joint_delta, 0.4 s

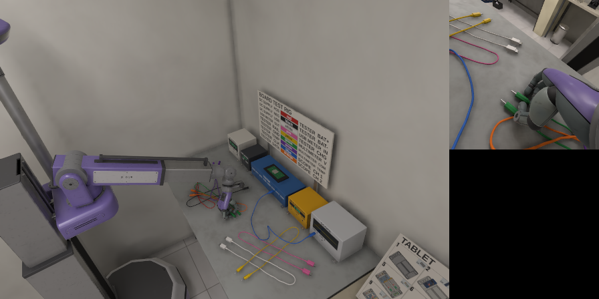R joints 14 69 201 -23 -88 166, 615 -240 -1, 25 -24 -94, -96 -21 -21, 5, tips 17 30 104, 18 65 104, 6 36 86, -9 32 78, -19 33 70. Torso joints 697. Base. Camera 171 -1118 1098, 37 73 -57, 84 -52 -12

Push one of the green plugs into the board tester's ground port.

R500500500500500500495t500505500i500496500m500500500r500500499l500500500 B500500500
